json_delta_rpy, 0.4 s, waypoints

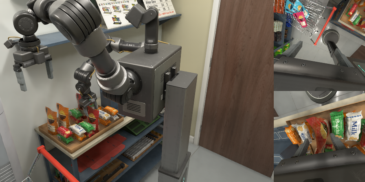R 499 -62 1012, -4 -20 -98, 19 96 -20, 72. L 296 448 1475, 0 0 -100, 0 -100 0, 110. Base. Camera -387 957 1822, 42 -79 -45, -88 -47 0

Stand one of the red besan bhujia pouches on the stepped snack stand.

{"right": {"rotation": {"roll": 0.1, "pitch": -0.1, "yaw": 0.0}, "grip": 0.29}, "left": {"position": {"x": 1.4, "y": -0.4, "z": 0.3}}}
